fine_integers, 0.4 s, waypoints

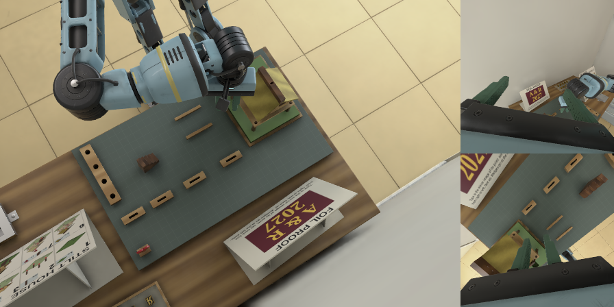R 457 -232 194, 13 -11 -99, -68 -73 -1, 26. L 460 44 522, 65 -75 -14, -76 -62 -19, 110. Base. Camera 725 -606 1310, -15 25 -96, 70 71 8
45747,-23201,19408,28613,-11294,2488,2641,46048,4424,52198,18139,-10572,17150,11000,0,0,0

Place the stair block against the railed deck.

42405,-33620,14521,24473,-16977,3134,2641,46051,4433,52196,18148,-10568,17146,11000,-1,9,0
